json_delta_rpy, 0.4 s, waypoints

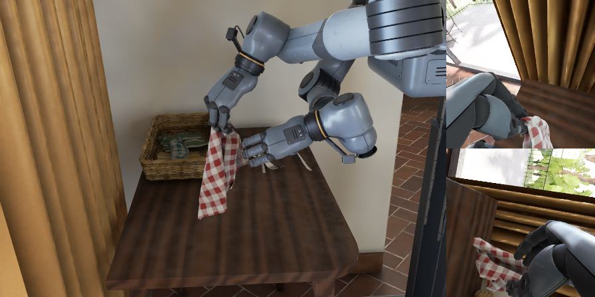R 443 140 225, 46 -71 -53, 84 54 0, 31, tips 17 23 124, 26 71 125, 6 71 124, -15 71 120. L 531 113 299, 9 -38 -92, -71 -67 21, 0, tips 13 -40 124, 23 -47 124, 6 -52 127, -13 -48 121. Base. Camera 538 1063 648, -1 -92 -40, -100 3 -4

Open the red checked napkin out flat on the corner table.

{"right": {"position": {"x": 28.8, "y": -46.0, "z": -36.9}, "thumb": {"thumb_x": 0.1, "thumb_y": -0.2, "thumb_z": 0.0}, "index": {"index_x": -0.1, "index_y": 0.1, "index_z": 0.0}, "middle": {"middle_x": 0.0, "middle_y": -0.1, "middle_z": 0.0}, "ring": {"ring_x": -0.3, "ring_y": 0.4, "ring_z": 0.0}}, "left": {"thumb": {"thumb_x": 8.0, "thumb_y": -34.2, "thumb_z": -17.4}, "index": {"index_x": -1.7, "index_y": 16.9, "index_z": -8.9}, "middle": {"middle_x": 0.0, "middle_y": 14.1, "middle_z": -6.9}, "ring": {"ring_x": -0.4, "ring_y": 0.1, "ring_z": 0.0}}}
